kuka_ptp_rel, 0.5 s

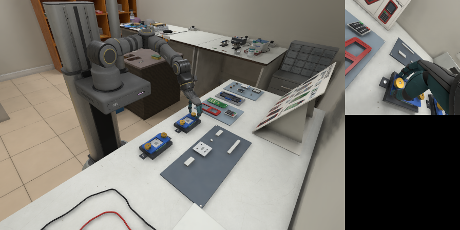R joints -96 83 -82 115 88 43 -3, 470 182 840, -1 0 -100, 96 -28 -1, 37, tips 13 14 104, 20 64 105, 6 64 105. Torso joints 534. Base. Camera 830 -397 1315, -52 62 -59, 74 67 4

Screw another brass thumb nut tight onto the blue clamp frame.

PTP_REL {A1 14.49, A2 -3.06, A3 1.55, A4 0.58, A5 26.22, A6 27.08, A7 -71.18}
GRIP(37.0)
